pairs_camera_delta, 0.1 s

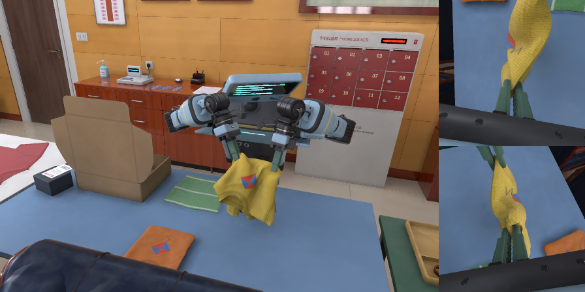R 64 39 1112, 35 94 -1, -45 15 -88, 5. L 189 74 1056, -21 96 21, 39 -11 91, 7. Base. Camera 1536, 1 -91 -41

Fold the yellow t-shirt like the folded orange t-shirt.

R: position x=-6 y=+5 z=-10 rotation rx=-1.3 ry=-6.8 rz=-0.7 grip=-5 | L: position x=+5 y=-2 z=+4 rotation rx=+1.3 ry=-6.5 rz=-0.8 grip=+1 | base forward=+0 left=+0 turn_left=+0.0
